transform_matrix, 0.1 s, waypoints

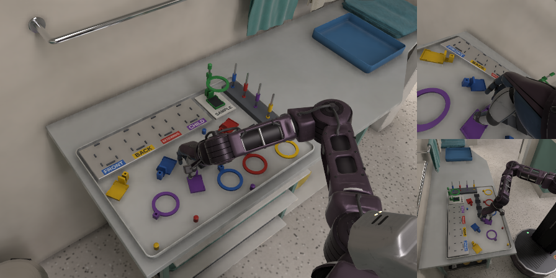R 477 -357 827, 8 10 -99, 80 -61 1, 27, tips 13 12 104, 13 67 105, 5 36 62, -8 34 55, -18 33 50. Base. Camera 238 224 1684, 20 -62 -76, -93 -37 7
matrix: 0.601 0.795 0.081 0.477 0.789 -0.606 0.098 -0.357 0.127 0.006 -0.992 0.827; gripper: 0.027; thumb: 0.013 0.012 0.104; index: 0.013 0.067 0.105; middle: 0.005 0.036 0.062; ring: -0.008 0.034 0.055; little: -0.018 0.033 0.050
base: 0.000 0.000 0.000

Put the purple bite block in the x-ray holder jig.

matrix: 0.686 0.717 0.125 0.473 0.706 -0.697 0.126 -0.372 0.178 0.003 -0.984 0.825; thumb: 0.013 0.013 0.104; index: 0.013 0.066 0.105
